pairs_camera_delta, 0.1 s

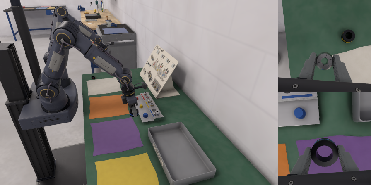R -29 106 1053, 17 82 54, 28 49 -83, 49. L -221 -252 1623, 49 75 45, 2 51 -86, 32. Base. Camera 1596, 0 -86 -51

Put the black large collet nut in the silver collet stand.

R: position x=+0 y=+0 z=-1 rotation rx=+0.1 ry=+0.0 rz=+0.0 grip=-10 | L: position x=+0 y=+0 z=-1 grip=-32 | base forward=+1 left=-50 turn_left=+0.0
